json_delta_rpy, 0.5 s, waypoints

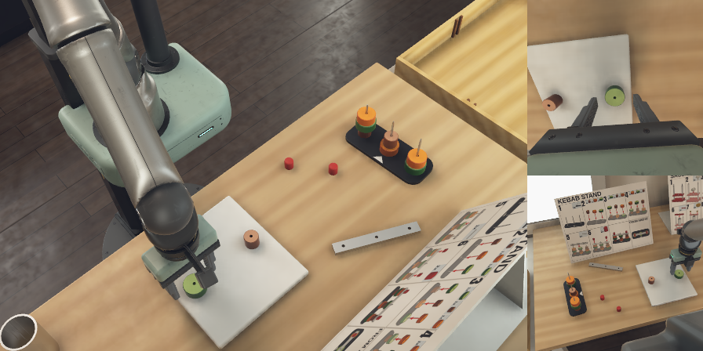R 452 -131 872, 0 0 -100, 0 -100 0, 64. Camera 905 -278 1781, -48 33 -81, 65 76 -7

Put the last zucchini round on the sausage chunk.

{"arm": {"position": {"x": 0.6, "y": 0.7, "z": -18.6}, "rotation": {"roll": -0.1, "pitch": -0.1, "yaw": 0.0}}}
